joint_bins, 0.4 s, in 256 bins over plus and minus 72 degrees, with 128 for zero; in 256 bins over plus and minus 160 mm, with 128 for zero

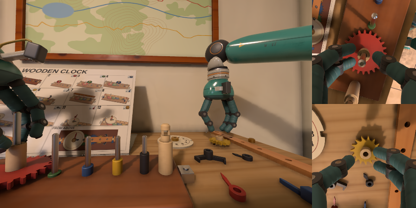R joints 90 60 -59 89 -87 101 -40, 514 -223 58, 1 0 -100, -1 -100 0, 27, tips 0 -22 146, 12 21 147, -12 22 147. L joints 79 88 -50 128 110 -75 72, 374 203 77, 11 -33 -94, -98 -21 -4, 23, tips 0 21 145, 12 -20 146, -12 -20 146. Torso joints 474. Base. Camera 197 -6 123, 100 -6 2, -6 -100 0

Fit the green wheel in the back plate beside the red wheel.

128 128 128 128 128 128 128 53 128 128 128 128 128 128 128 128 128 130 148 133 121 135 118 144 60 128 128 128 128 128 128 128 128 128 128 128 128 128
